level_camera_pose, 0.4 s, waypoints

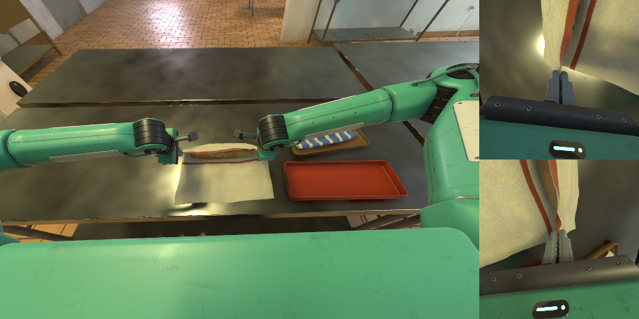R 81 504 393, -3 91 42, -3 -42 91, 2. L -230 504 379, -2 91 42, 5 42 -90, 2. Base. Camera 583, 0 82 57, 100 0 0
R520626348497591542497458591002 L442626345498591542505542410002 B500500500

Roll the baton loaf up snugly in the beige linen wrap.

R521631344497589546497454589030 L443631341498589546505546412030
